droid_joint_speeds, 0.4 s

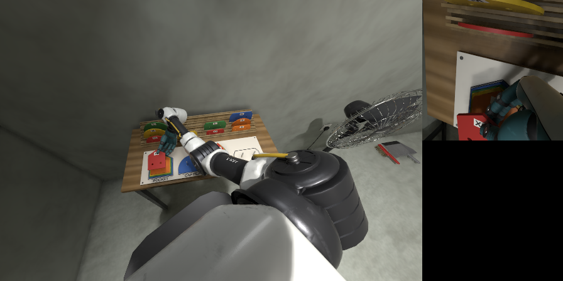R joints 40 -1 51 38 -97 57, 519 -54 80, -43 86 -27, 37 -11 -92, 0, tips 18 39 124, 22 53 125, 8 50 125, -12 48 122, -28 49 109. Torso joints 427. Base. Head -37 55. Camera 52 -46 727, 46 -35 -82, -60 -80 0

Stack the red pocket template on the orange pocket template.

[0.00, 0.01, -0.04, 0.02, 0.03, -0.03, 1.00, 0.000, 0.000, 0.000, 0.000, 0.000, 0.000, 0.000, 0.000, 0.000, 0.000, 0.000, 0.000, 0.000, 0.000, 0.000, 0.000, 0.000, 0.000, 0.000, 0.00, 0.00]
